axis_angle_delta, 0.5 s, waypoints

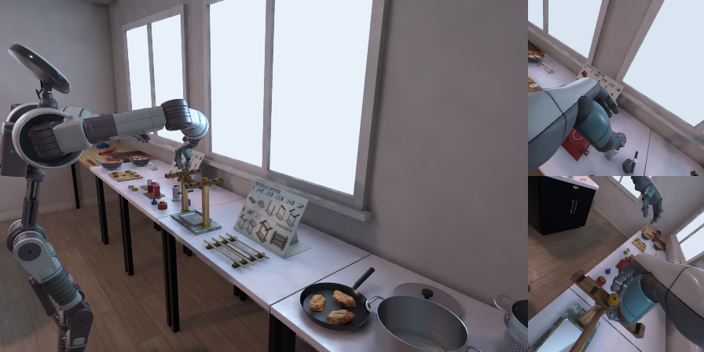R 699 55 1113, 1 0 -100, -22 98 0, 34, tips 21 30 153, 33 84 155, 9 84 155. L 616 429 1230, 58 -57 -58, -70 -71 0, 47, tips 21 -24 153, 30 -91 155, 6 -91 154. Base. Camera -161 -1716 1577, 62 74 -26, 77 -63 3

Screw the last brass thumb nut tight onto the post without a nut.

right position: -0.2 0.3 -0.2; rotation: -0.01 0.01 1.00 67.3; gripper: 3.4; thumb: 0.0 0.1 0.0; index: 0.0 0.2 0.0; middle: 0.0 0.3 0.0
left position: -0.1 0.2 0.0; rotation: -0.91 -0.31 -0.27 0.1; gripper: 4.6; thumb: 0.0 0.0 0.0; middle: 0.0 0.0 0.0
base: 0.0 0.0 0.0
